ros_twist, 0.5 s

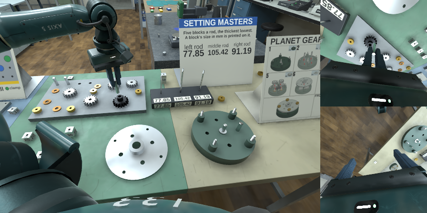R 382 -291 334, 0 0 -100, 0 100 0, 110. L 400 396 144, 4 9 -99, -90 44 0, 10. Base. Head 30 43. Camera 100 42 441, 63 37 -69, 51 -86 0

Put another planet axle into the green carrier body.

right_twist: {linear: {x: 0.000, y: 0.000, z: 0.000}, angular: {x: 0.00, y: 0.00, z: 0.00}}
right_gripper: {position: 0.110}
left_twist: {linear: {x: 0.006, y: -0.269, z: 0.000}, angular: {x: 0.00, y: 0.00, z: 0.00}}
left_gripper: {position: 0.000}
cmd_vel: {linear: {x: 0.000, y: 0.000}, angular: {z: 0.000}}
head: {pan: 0.00, tilt: 0.00}
